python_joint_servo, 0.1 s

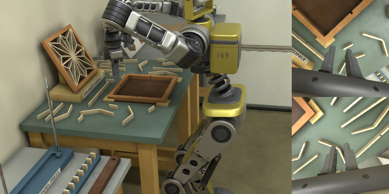R joints 86 55 -74 102 -91 101 -18, 450 -260 136, 3 1 -100, 90 -43 3, 16. L joints 133 28 -128 115 -59 64 102, 377 114 137, 0 0 -100, -57 82 0, 22. Torso joints 373. Base. Camera -248 1648 815, 28 -86 -43, -96 -28 -6
right.servo_j([1.506, 0.953, -1.296, 1.779, -1.582, 1.768, -0.309])
right.gripper.move(0.016)
left.servo_j([2.321, 0.494, -2.238, 2.004, -1.034, 1.124, 1.772])
left.gripper.move(0.022)
torso.move(0.373)
base.move(0.000, 0.000, 0.000)

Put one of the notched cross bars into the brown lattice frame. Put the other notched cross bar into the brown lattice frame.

right.servo_j([1.479, 0.886, -1.324, 1.556, -1.681, 1.689, -0.181])
left.servo_j([2.197, 0.472, -2.230, 1.864, -1.092, 1.133, 2.020])
